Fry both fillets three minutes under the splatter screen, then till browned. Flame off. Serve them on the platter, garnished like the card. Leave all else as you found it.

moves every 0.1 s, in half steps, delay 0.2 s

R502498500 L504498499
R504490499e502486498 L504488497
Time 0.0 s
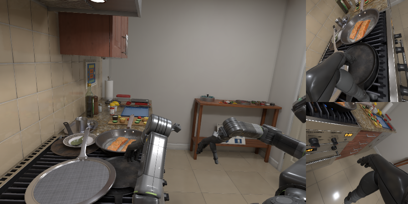C512 R577614475500600500442500582096t515488623i521606624m504606625r487607622l472604602e662584487 L494596418500600500558500418096t515512623i521394624m504394625r487393622l472396602e502597337

R504472497e507460495 L504472497e505488507
R504454497502500502500e513434490 L504452497502500502500e510474511
R504448497e512426486 L506448499e512468512
R504454499e512432486 L504454499e513464508
R502470502498500500500e509450491 L502472502498500500500e510476511
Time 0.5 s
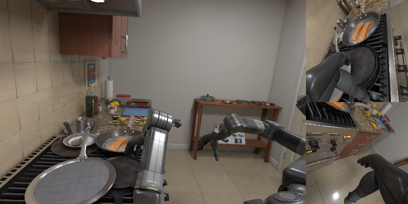C512 R577608475500600501442499582096t515488623i521606624m504606625r487607622l472604602e663577486 L495590417500600501558501418096t515512623i521394624m504394625r487393622l472396602e503594338

R501490504e505474495 L498490502e508496511
Le504506510
hold
R504496499500500500500 L504494499500500500500
R504496497
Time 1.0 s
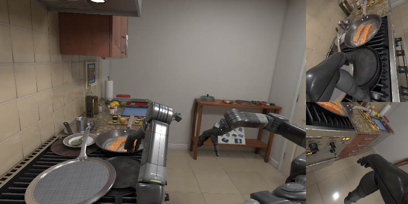C512 R577604476500600500442500582096t515488623i521606624m504606625r487607622l472604602e665567484 L494586418500600500558500418096t515512623i521394624m504394625r487393622l472396602e505590340

hold
Rt507504501i500503499m500501500
Rt537527501i501509496m500509499r500504499
Rt558557487i503525486m500522495r499513495l497504497
Rt549581466i505530479m500538483r497528485l494509493
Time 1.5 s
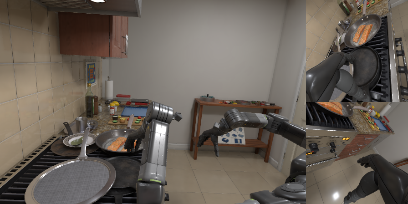C512 R577604475500600500442500582096t520491624i521607624m504607625r487607622l472604602e665567484 L494585418500600500558500418096t515512623i521394624m504394625r487393622l472396602e505590340

Rt509586453i504527478m500535479r496530480l490516486
Rt486560464r496521484l491516485
Rt481531481i501505494l495507492
Rt491510493m501501499l498503497
Rt496502499i499483509m501489509r500495504l499502497
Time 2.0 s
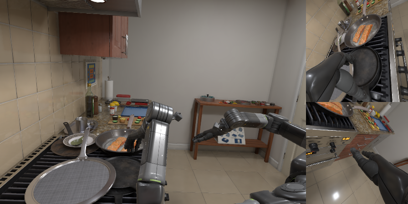C512 R577604475500600500442500582033t566597578i526639603m504651604r483642601l462619590e665567484 L494585418500600500558500418096t515512623i521394624m504394625r487393622l472396602e505590340

Rt502497503i498460509m501464516r502477513l501492505
Rt502496504i498449501m500445509r503453512l504471510
Rt504496503i499463492m500449497r503450503l506456503
Rt504497501r502464494l505464495
Rt503498500i499495496m500489495
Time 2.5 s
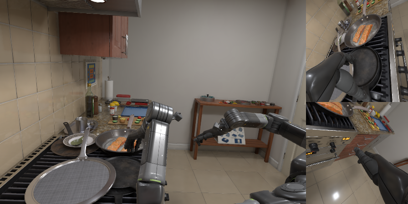C512 R577604475500600500442500582000t562599578i524590611m505604618r485605614l465598600e665567484 L494585418500600500558500418096t515512623i521394624m504394625r487393622l472396602e505590340

Rt501498501m500496499r501493496
Rl500497497
Rm500499500
R502498498496500503500
R499502492493500505500
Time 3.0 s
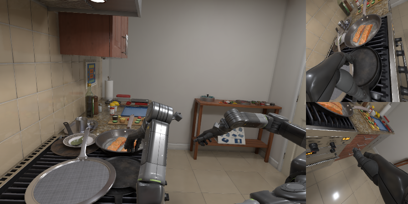C512 R577604475500600500442500582000t565596579i523581605m505584611r487579606l468569592e665567484 L494585418500600500558500418096t515512623i521394624m504394625r487393622l472396602e505590340

R494504487487502508500e504504501
R491506481481502511500e506500501
R487504480474504516500e514500502
R484504474467504519500e521506503
R483504468461506522500e521508503
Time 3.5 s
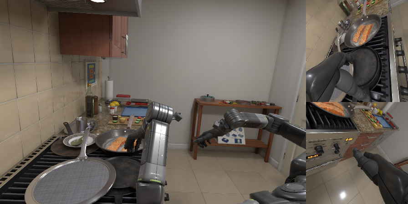C512 R575605472494599490443505582000t565595579i523581605m505584611r487579606l468569591e666568485 L494585418500600500558500418096t515512623i521394624m504394625r487393622l472396602e505590341

R480500463455510525500e523510503
R478492461450514528500e525510502
R475480459442516531500e527510502
R476472463437518534500e531512501
R475460468431522535500e533512501
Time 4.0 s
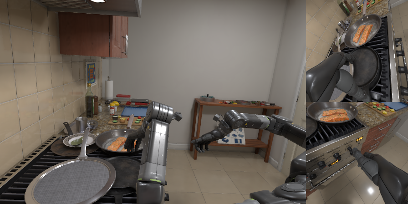C512 R569604463472586457446523581000t565595579i523581605m505584611r487579606l468569591e671569485 L494585418500600500558500418096t515512623i521394624m504394625r487393622l472396602e505590340

R474446476425526538500e536512500
R478436487419528539500e534512499
R481424505413532540500e540514498
R486412525409536541500e540512498
R493404548405538541500e540512496
